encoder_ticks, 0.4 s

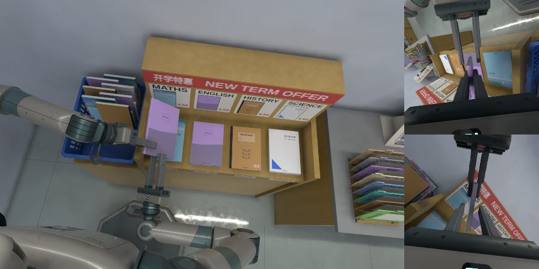R joints 16 32 -96 120 94 88 51, 409 -75 326, 98 11 15, -2 -75 66, 40. L joints 67 35 -93 134 44 -53 109, 437 -45 361, 18 -65 -73, 0 75 -66, 12. Torso joints 870. Base. Camera 194 -207 1248, 35 -1 -94, 21 -97 9
2226,2411,961,3412,3113,3051,2630,40,2808,2451,989,3570,2551,1446,3292,12,870,0,0,2048

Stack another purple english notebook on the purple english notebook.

2258,2406,975,3407,3151,3038,2630,0,2806,2452,990,3574,2545,1444,3294,0,869,0,0,2048
